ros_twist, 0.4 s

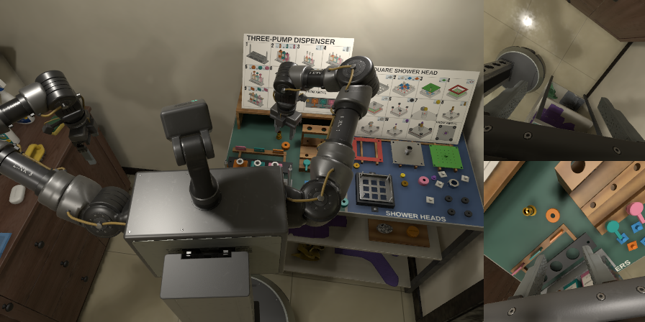R 538 -233 1006, -1 1 -100, -62 -79 0, 55. L 380 420 1167, 0 0 -100, 99 16 0, 110. Base. Camera -353 -112 2057, 59 4 -81, -1 -100 -6

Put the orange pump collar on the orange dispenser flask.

right_twist: {linear: {x: 0.103, y: -0.032, z: -0.183}, angular: {x: 0.02, y: 0.00, z: -0.59}}
right_gripper: {position: 0.056}
left_twist: {linear: {x: 0.000, y: 0.000, z: 0.000}, angular: {x: 0.00, y: 0.00, z: 0.00}}
left_gripper: {position: 0.110}
cmd_vel: {linear: {x: 0.000, y: 0.000}, angular: {z: 0.000}}
